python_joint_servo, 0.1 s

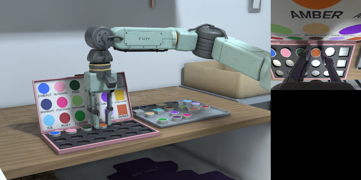R joints 7 103 -87 92 -77 93 -93, 641 348 33, 0 0 -100, -3 -100 0, 30. Torso joints 551. Base. Camera -332 812 345, 84 -50 -20, -52 -86 -1
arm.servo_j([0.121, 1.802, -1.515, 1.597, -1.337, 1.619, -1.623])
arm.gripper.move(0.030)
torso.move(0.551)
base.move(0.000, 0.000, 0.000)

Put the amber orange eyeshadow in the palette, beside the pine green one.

arm.gripper.move(0.045)
